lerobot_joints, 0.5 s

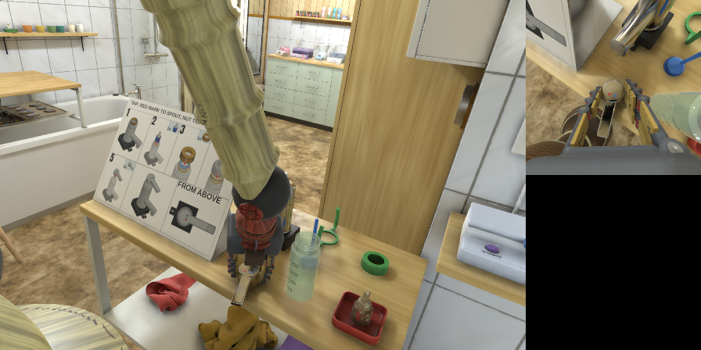R joints -11 -19 73 100 67 21 67, 440 171 30, 22 38 -90, 87 -49 0, 45. Torso joints 253. Camera 141 -274 503, 52 74 -43, 84 -54 8
{"j1.pos": -10.6, "j2.pos": -18.7, "j3.pos": 72.9, "j4.pos": 99.6, "j5.pos": 66.9, "j6.pos": 21.2, "j7.pos": 67.4, "grip.pos": 34, "t1.pos": 253.3}

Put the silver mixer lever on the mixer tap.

{"j1.pos": -10.5, "j2.pos": -19.9, "j3.pos": 71.7, "j4.pos": 100.7, "j5.pos": 63.9, "j6.pos": 21.6, "j7.pos": 70.7, "grip.pos": 26, "t1.pos": 253.4}
